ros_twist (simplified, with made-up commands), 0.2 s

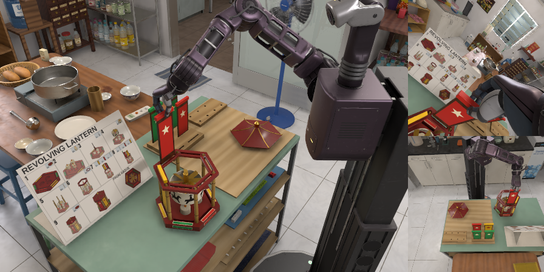R 564 -94 392, 1 -2 -100, 80 -60 2, 8, tips 13 29 105, 20 50 105, 5 50 105, -8 34 51, -17 31 47. Base. Camera 405 853 1049, 3 -78 -62, -100 -3 0

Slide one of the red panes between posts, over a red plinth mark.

twist: {linear: {x: 0.000, y: 0.003, z: -0.017}, angular: {x: 0.00, y: 0.00, z: 0.00}}
gripper: {position: 0.000}
thumb: {thumb_x: 0.000, thumb_y: 0.000, thumb_z: 0.000}
index: {index_x: 0.000, index_y: 0.000, index_z: 0.000}
middle: {middle_x: 0.000, middle_y: 0.000, middle_z: 0.000}
ring: {ring_x: 0.000, ring_y: 0.000, ring_z: 0.000}
little: {little_x: 0.000, little_y: 0.000, little_z: 0.000}
cmd_vel: {linear: {x: 0.000, y: 0.000}, angular: {z: 0.00}}
